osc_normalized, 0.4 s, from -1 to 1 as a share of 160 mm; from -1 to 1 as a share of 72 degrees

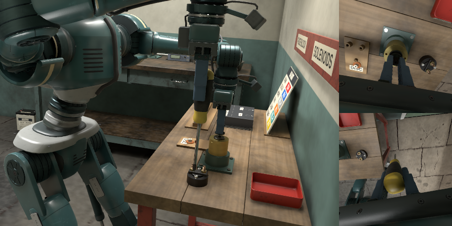R 501 -216 292, 0 1 -100, 33 -94 -1, 29. L 455 101 115, -1 1 -100, 21 -98 -1, 12. Base. Camera 705 -766 428, -41 86 -30, 89 45 6

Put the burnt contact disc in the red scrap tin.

[0.000, 0.000, 0.000, 0.000, 0.000, 0.000, 1.00, 0.241, -0.122, 0.148, 0.000, 0.000, 0.000, 1.00, 0.000, 0.000, 0.000]
